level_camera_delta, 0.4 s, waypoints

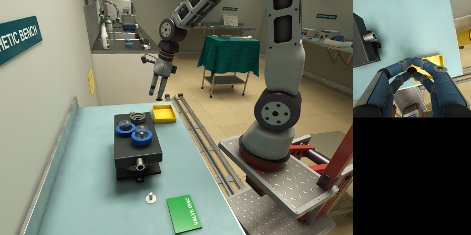R -69 336 763, -25 97 -1, -3 0 100, 0, tips 18 -6 146, 18 7 146, -18 9 148, -18 -11 148. Base. Camera 490, 3 51 86, 100 -6 0

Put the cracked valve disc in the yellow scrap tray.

R522565564501494500501t500503499i500496498m500492497r500508497 B500500500
